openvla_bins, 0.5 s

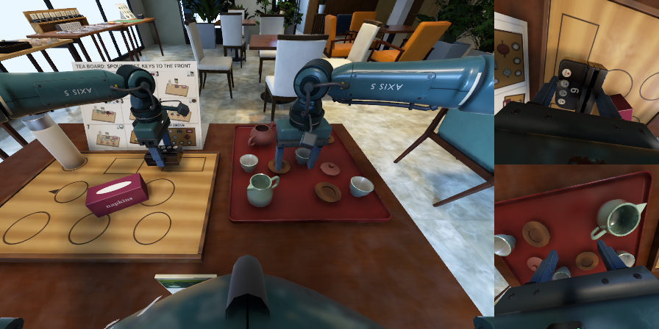R 123 -1 475, 1 74 67, -100 5 -5, 74. L -246 -31 547, 0 73 68, 2 68 -73, 68. Base. Head 0 43. Camera 1180, 0 -73 -68

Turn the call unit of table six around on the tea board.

128 128 128 128 128 128 172 116 120 122 128 78 81 134 128 128 128 128 128
